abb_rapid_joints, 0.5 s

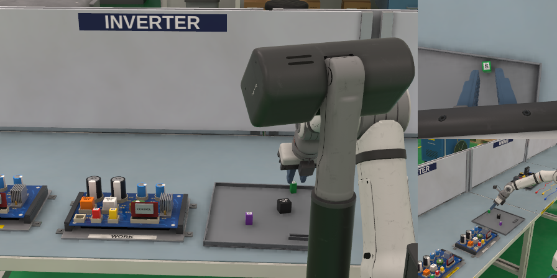R joints -6 23 97 1 26 -1, 707 69 855, 54 6 -84, 12 -99 0, 22. Torso joints 277. Camera -789 309 1578, 92 -2 -38, -2 -100 0
MoveAbsJ [-6.0,23.2,97.5,0.6,26.5,-1.1], vmax, fine, tool0;
g_MoveTo 21.7;
Set_torso [277.0];

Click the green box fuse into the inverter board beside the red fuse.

MoveAbsJ [-6.0,26.2,96.1,1.2,25.0,-2.1], vmax, fine, tool0;
